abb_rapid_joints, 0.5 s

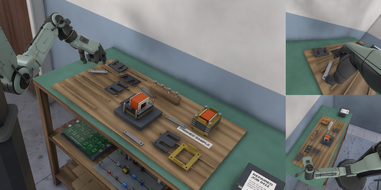R joints 21 12 98 -42 -90 81, 533 -323 82, 20 -17 -97, -27 -96 11, 51, tips 19 8 149, 19 104 150, 8 52 90, -13 48 80. Torso joints 723. Base. Camera -632 -324 744, 79 -18 -59, -16 -98 9
MoveAbsJ [20.9,11.6,98.0,-41.8,-90.0,81.2], vmax, fine, tool0;
g_MoveTo 51.0;
Set_thumb [19.4,8.1,148.8];
Set_index [19.4,103.9,150.1];
Set_middle [7.9,52.5,90.0];
Set_ring [-13.2,47.9,79.9];
Set_torso [723.3];
Set_base [0.0,0.0,0.0];

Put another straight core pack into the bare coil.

MoveAbsJ [22.1,12.0,92.4,-41.5,-86.0,85.1], vmax, fine, tool0;
g_MoveTo 50.9;
Set_thumb [19.4,8.2,148.8];
Set_index [19.4,103.8,150.1];
Set_middle [7.9,52.5,90.1];
Set_ring [-13.2,48.2,79.8];
